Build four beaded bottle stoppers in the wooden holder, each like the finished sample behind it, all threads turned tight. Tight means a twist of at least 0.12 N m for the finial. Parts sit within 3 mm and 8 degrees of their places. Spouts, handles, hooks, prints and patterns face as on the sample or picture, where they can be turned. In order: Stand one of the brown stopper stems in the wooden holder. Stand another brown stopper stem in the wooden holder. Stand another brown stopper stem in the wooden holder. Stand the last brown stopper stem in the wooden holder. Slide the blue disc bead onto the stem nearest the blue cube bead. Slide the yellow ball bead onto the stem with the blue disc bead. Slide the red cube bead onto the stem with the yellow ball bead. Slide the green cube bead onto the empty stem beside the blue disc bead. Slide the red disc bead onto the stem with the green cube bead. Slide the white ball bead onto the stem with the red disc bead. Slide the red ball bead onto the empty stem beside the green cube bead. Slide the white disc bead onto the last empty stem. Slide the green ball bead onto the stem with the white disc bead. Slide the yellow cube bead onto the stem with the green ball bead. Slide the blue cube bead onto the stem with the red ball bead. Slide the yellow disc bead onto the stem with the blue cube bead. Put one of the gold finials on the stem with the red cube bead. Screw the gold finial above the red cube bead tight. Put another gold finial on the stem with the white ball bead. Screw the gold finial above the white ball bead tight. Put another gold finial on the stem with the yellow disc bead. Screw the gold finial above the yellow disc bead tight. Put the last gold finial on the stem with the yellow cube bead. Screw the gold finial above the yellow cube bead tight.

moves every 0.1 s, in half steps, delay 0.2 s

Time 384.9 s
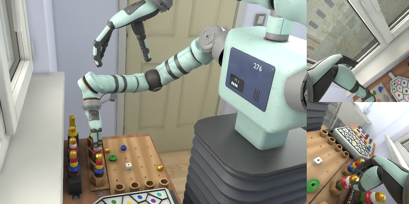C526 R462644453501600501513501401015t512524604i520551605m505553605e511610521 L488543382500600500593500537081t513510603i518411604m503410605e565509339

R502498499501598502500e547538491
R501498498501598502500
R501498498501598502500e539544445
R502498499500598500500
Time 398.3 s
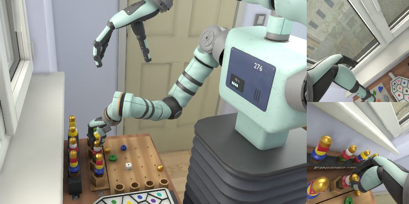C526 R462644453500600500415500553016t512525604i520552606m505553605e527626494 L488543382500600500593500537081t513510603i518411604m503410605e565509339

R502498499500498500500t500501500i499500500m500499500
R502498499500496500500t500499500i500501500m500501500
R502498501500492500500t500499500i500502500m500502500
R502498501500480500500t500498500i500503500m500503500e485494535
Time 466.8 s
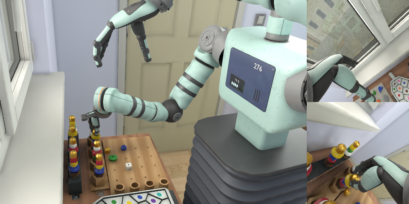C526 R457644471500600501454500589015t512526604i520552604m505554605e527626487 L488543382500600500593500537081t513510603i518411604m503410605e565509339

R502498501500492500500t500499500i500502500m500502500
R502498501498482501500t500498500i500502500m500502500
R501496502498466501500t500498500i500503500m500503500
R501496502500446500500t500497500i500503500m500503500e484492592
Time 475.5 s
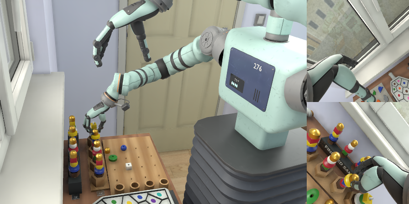C526 R457644471500600500403500475014t510526604i520552605m506553605e519604542 L488543382500600500593500537081t513510603i518411604m503410605e565509339

R504498499502564499500t508520493i499492497m498489496
R504498499502544499500t508517494i499493497m498490496
R502498499502520499500t508516495i499493498
R502498499t507515495i498494498
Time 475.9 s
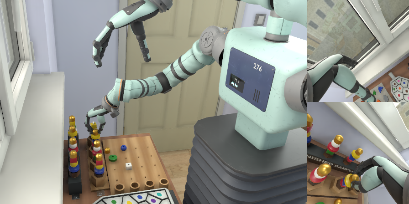C526 R457644471500600500403500526014t509526604i520552605m505553605e520615528 L488543382500600500593500537081t513510603i518411604m503410605e565509339

hold
Rt506516495
Rt503508498i500497499m500495498
Rt499500500i501500500m500500501
Rt499499500i501501500m500501500
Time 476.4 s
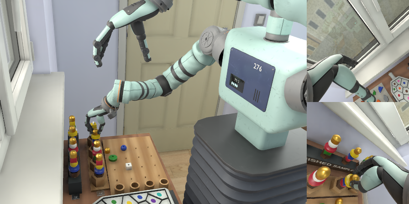C526 R457644471500600501405500530014t512526604i519552605m505553605e520617524 L488543382500600500593500537081t513510603i518411604m503410605e565509339

R502498499500498500500t500499500i500502500m500502500
R502498499500492500500t500498500i500503500m500502499
R502496501500486500500t500497500i500503500m500503500
R502496501500488500500t500496500i500504500m500503500e495484520
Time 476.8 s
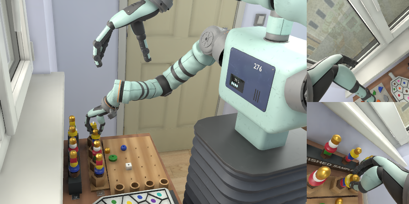C526 R457644471501600501405500530018t511524604i520553605m505555606e520617525 L488543382500600500593500537081t513510603i518411604m503410605e565509339

Ri500502500
R502496499498498501500
R504496499t501499500i500501500
hold
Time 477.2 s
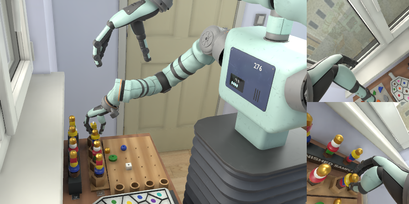C526 R457644471500600501403500523025t511520604i520557605m505559605e519614528 L488543382500600500593500537081t513510603i518411604m503410605e565509339

R502496499i500502501
Rt501504501i500497501m500495500
hold
Rt501505500i500494500m500495500
Ri500497500
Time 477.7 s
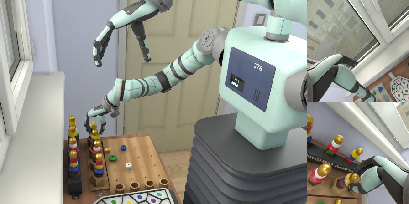C526 R457644471500600500402500522023t512521605i520557606m505557606e519614528 L488543382500600500593500537081t513510603i518411604m503410605e565509339

Rt501510497i499494498m500495498
Rt502520493i498490496m500490495
Rt503526489i498487495m500487494
hold
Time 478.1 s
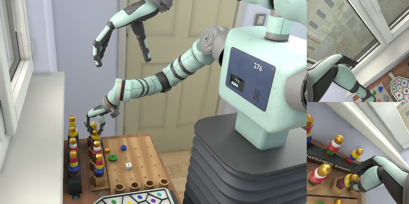C526 R457644471500600500402500522017t513524604i520553606m505554606e519614528 L488543382500600500593500537081t513510603i518411604m503410605e565509339

R502496499500512500500t502526489i498487495m499487494
R502496499500534500500t502525490
R502498499500560500500t502523490i497489496
R499496498501586502500t503521492i497490497m500488495
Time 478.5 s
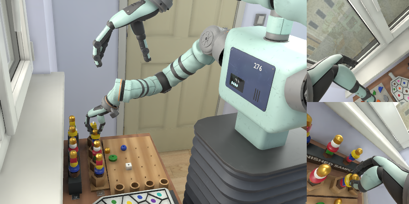C526 R457644471500600500403500526013t513527604i521552605m505553605e519615527 L488543382500600500593500537081t513510603i518411604m503410605e565509339

R501496496502594501500t505519493i498493498m500490496
R503498497502584499500t508517494i499494498e530526342
R506498498502558499500t508515495i499495498m499490496
R506498498502526499500t510513496i499496498
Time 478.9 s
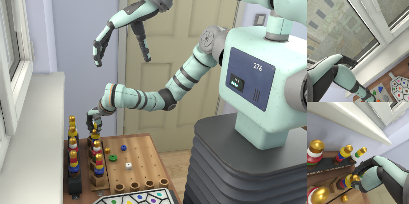C526 R456644471500600499433501574013t508527603i520550605m505555605e524625502 L488543382500600500593500537081t513510603i518411604m503410605e565509339

R504498501t510512497
hold
Rt511515495i498494498m500489495
Rt510517494m500488495
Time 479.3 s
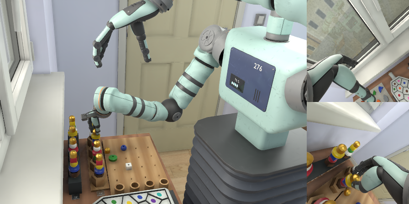C526 R457644470500600500454500589013t508527603i521550604m505555605e527626488 L488543381500600500593500537081t513510603i518411604m503410605e565509339

Rt505509498i499497499m500494498
Rt499500500i500501500m500500501
R502496501500502500500t500499500m500501500
Rt500498500i500502500m500501500
R502498499t501498500i500503500m500502499
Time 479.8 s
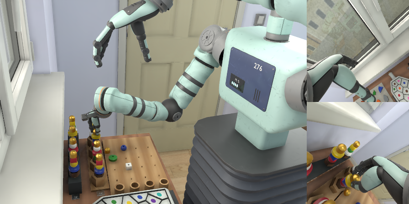C526 R457644471500600500454500589015t508526604i521551604m505556606e527626487 L488543382500600500593500537081t513510603i518411604m503410605e565509339

Rt501497500i500503500m500502499
Rt502491500i500510500m500509499
Rt503492500i499510501m500507500
Rt503494500m501504500
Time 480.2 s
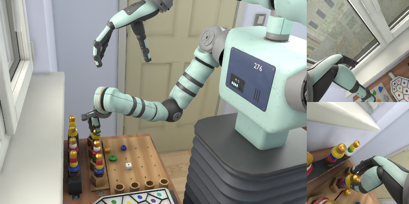C526 R457644470500600500454500589020t508523604i521553604m505558605e527626487 L488543382500600500593500537081t513510603i518411604m503410605e565509339

hold
Rt502499500
hold
hold
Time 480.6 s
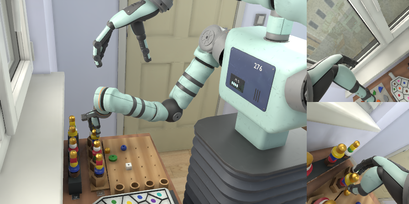C526 R457644470500600500454500589035t511516604i520563605m505564605e527626487 L488543382500600500593500537081t513510603i518411604m503410605e565509339

hold
R502488501500492500500
R502476501500480500500
R501470502501460502500
R501472502501436502500
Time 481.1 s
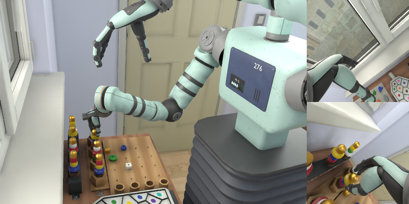C526 R457642470501600500448500585035t512515604i520563605m506564605e527626489 L488543382500600500593500537081t513510603i518411604m503410605e565509339

R501482502500416500500e471478633
R502492501499406498500e465454655
R503498503499404498500
R502496501498404499500
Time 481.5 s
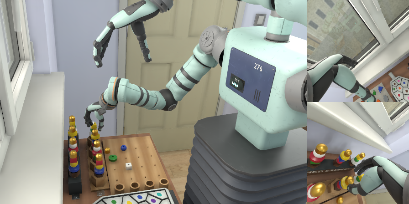C526 R457639470500600501409499542035t513515604i520563605m506564605e522621515 L488543382500600500593500537081t513510603i518411604m503410605e565509339

R502496499497404497500
R502496499498402499500
R502496499498402499500
R500494500498404499500e492450544
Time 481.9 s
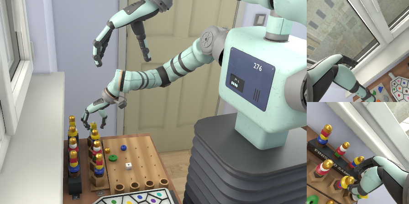C526 R457639471500600501405501470035t513515604i520563605m506564605e519607539 L488543382500600500593500537081t513510603i518411604m503410605e565509339

R500494500498404499500
R500494500498404501500
R498494501496404501500e473482487
R500496500498406499500
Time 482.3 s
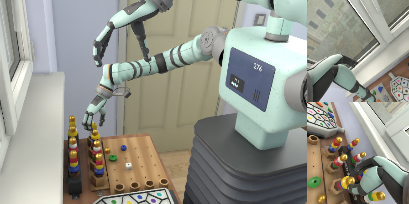C526 R457639471501600502442502419035t513515604i520563605m506564605e517599545 L488543382500600500593500537081t513510603i518411604m503410605e565509339

R504494501498418499500
R512494507498436501500
R528498517500458500500
R548504530500482500500
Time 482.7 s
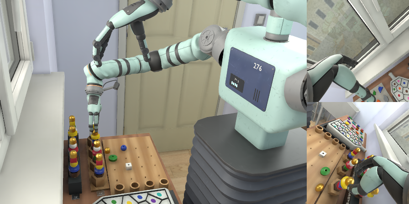C526 R458639471500600500509500400035t513515604i520563605m506564605e510595540 L488543382500600500593500537081t513510603i518411604m503410605e565509339

R550522531500494500500
R536548523
R518570512
R507582504
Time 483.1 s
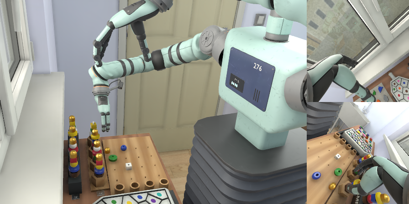C526 R466643477500600500518500402035t513515604i520563605m506564605e514595545 L488543382500600500593500537081t513510603i518411604m503410605e565509339

R502572499
R501548498
R504522499
R504506499
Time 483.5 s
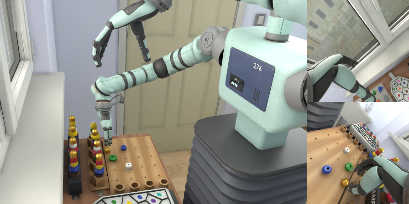C526 R467659478501600500518500402035t513515604i520563605m506564605e519603542 L488543382500600500593500537081t513510603i518411604m503410605e565509339

R504498499
hold
hold
R499508498t500502500i500499500
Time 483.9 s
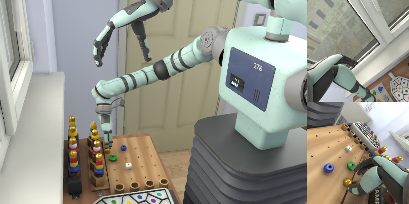C526 R467662478500600500518500402035t513515604i520563605m506564605e519605541 L488543382500600500593500537081t513510603i518411604m503410605e565509339

R499520498t501507500i500496500m500497500
R502526499t500502500i500499500m500499500
R502526499t500508499i499496499m500496499
R502520499t500497500i500501500m500500501
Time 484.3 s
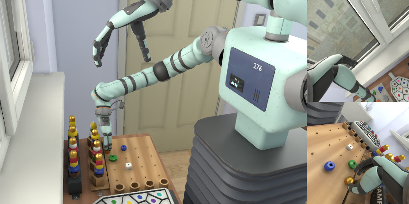C526 R467665478501600500518500402030t513519604i520561605m506562605e519606539 L488543382500600500593500537081t513510603i518411604m503410605e565509339

R502512499
Rt500495501m500501501
R502498499
hold
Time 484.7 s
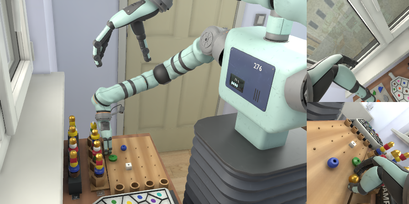C526 R467670478500600500518500402032t513517604i520562605m506562606e520608537 L488543382500600500593500537081t513510603i518411604m503410605e565509339

hold
Rt500506500i500495500m500494499
hold
Rm500494500
Rt500505500i500495500m500495500
Rt500504500i500495500
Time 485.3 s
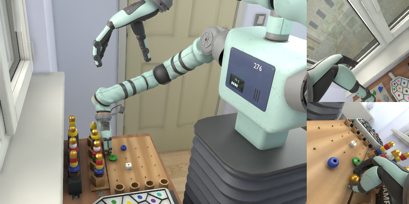C526 R467670478500600500518500402024t513521605i520558605m506557605e520608537 L488543382500600500593500537081t513510603i518411604m503410605e565509339

Rt500502500i500499500m500499500
Rt500509497i499497499m499496498
Rt501516495i499494498m499493497
R502488499t501518494i499492498m499491496
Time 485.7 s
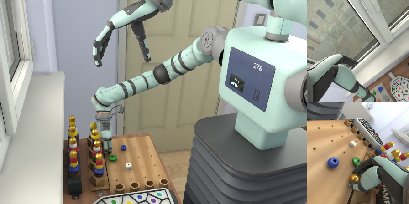C526 R467670478500600500518500402018t513523605i520554605m506554605e520608537 L488543382500600500593500537081t513510603i518411604m503410605e565509339

R502474499t501518494i499491497m500489496
R497450503500492500500
R490422507500478500500
R481406514500462500500t501517494
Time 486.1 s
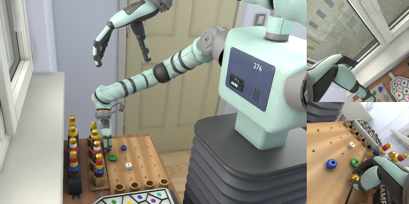C526 R467666478500600500519500402014t513526604i520553605m505554605e520607538 L488543382500600500593500537081t513510603i518411604m503410605e565509339

R471402521500448500500t501515495i499493498m499491496
R465414524500438500500t500514495i499494498
R463436525500434500500t500513496i499495499m500492497
R463460525502436499500m500492497
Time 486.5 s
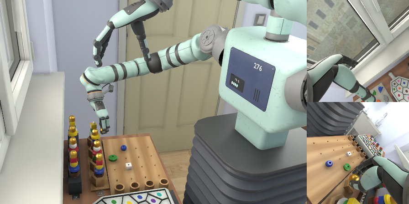C526 R461646482500600500549500413014t513526604i520552605m505553605e510597539 L488543382500600500593500537081t513510603i518411604m503410605e565509339

R467480524502438499500
R474492520500450500500t500512496
R485496513500466500500t500511497i499495498m500493497
R493496506502482499500t500510497i499496498
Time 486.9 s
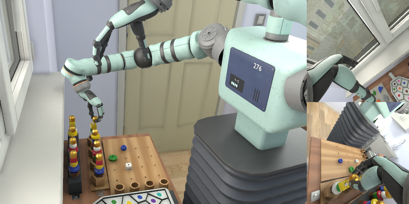C526 R453640488500600500583500444015t513526604i520553605m505553605e498588528 L488543382500600500593500537081t513510603i518411604m503410605e565509339

hold
R502496499501498502500i499496499
Rt500513496i499495499m499492497
Rt500515496i499494499
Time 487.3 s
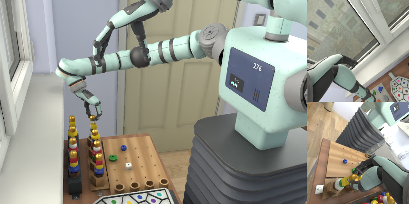C526 R451640489501600500589499454015t513525604i520553604m506553605e495586523 L488543382500600500593500537081t513510603i518411604m503410605e565509339

Rt500515495e501512489
R504498499t500514495e504524484
Rt500512496i500495498e505528480
Rt500511497m500493497e504528478
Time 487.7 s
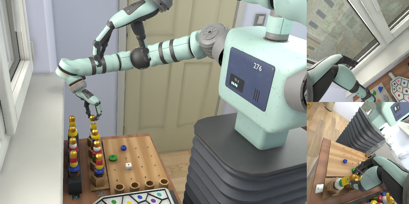C526 R451640489500600500589500455015t513526604i520553605m505553605e496589522 L488543382500600500593500537081t513510603i518411604m503410605e565509339

Rt500510497i500496498e504526478
Ri499496499
Rt500512496
hold
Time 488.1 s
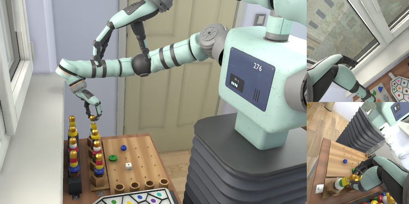C526 R451640489500600500589500455015t513525604i520552605m505553605e497593519 L488543382500600500593500537081t513510603i518411604m503410605e565509339

Rt500513496i499495499m500492497
hold
Ri499494498
R504502501i499495498
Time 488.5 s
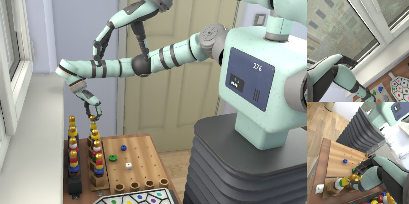C526 R451640489500600500589500455015t513526604i520553605m505553605e497594519 L488543382500600500593500537081t513510603i518411604m503410605e565509339

R506508500
R504510501
R502510499
R504508499e496498495
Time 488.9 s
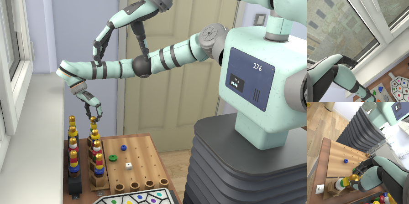C526 R452641489500600500589500455015t513526604i520552605m505553605e498594519 L488543382500600500593500537081t513510603i518411604m503410605e565509339

R504504499e496494499
hold
hold
R502496499500502500500
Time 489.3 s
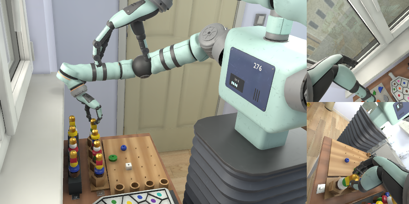C526 R452644489500600500589500455015t513526604i520552605m505553605e498595518 L488543382500600500593500537081t513510603i518411604m503410605e565509339

R502496499500516500500
R502496499500530500500e508502521
R502496499500548500500
R504498501500564500500
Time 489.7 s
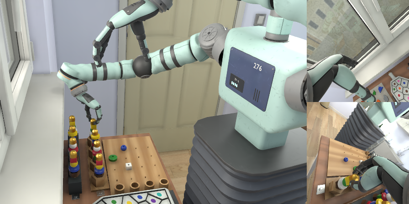C526 R451644489501600500585500447015t513526604i520552605m505553605e498595519 L488543382500600500593500537081t513510603i518411604m503410605e565509339

R504498501501582502500
R504498501501596502500
R502498501500602500500
R502498499500604500500
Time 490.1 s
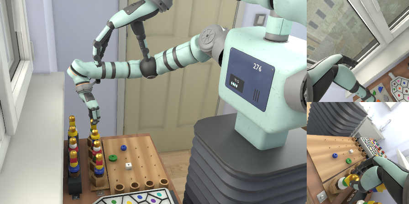C526 R452644489500600501537501407015t512526604i520552605m505553605e509601533 L488543382500600500593500537081t513510603i518411604m503410605e565509339

R502498499500604500500e572534540
R504498499499604502500
R504498499499602502500e559530519
R504498499500602500500e548534501
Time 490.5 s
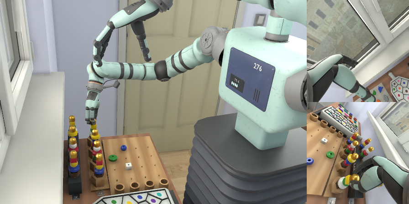C526 R452644489501600501459501409015t512526604i520552605m505553605e524607542 L488543382500600500593500537081t513510603i518411604m503410605e565509339

R504498499500604500500
R503498497501604502500e528554453
R503498497501604502500e521564421
R504496499502604499500t501514496m500491496
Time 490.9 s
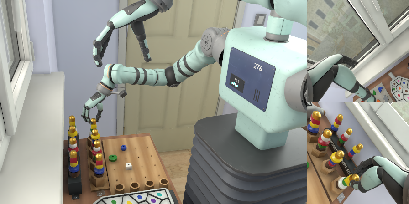C526 R452644489501600500411501455015t512526604i520552605m505553605e531613542 L488543382500600500593500537081t513510603i518411604m503410605e565509339

R503496497502604499500
R501498498502600501500
R503498497504582501500
R505496496504558499500
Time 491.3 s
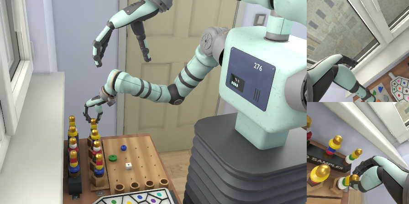C526 R452644489500600499408500540015t512525604i520552605m506553605e533627516 L488543382500600500593500537081t513510603i518411604m503410605e565509339

R503496497502532499500t501513496
hold
hold
hold
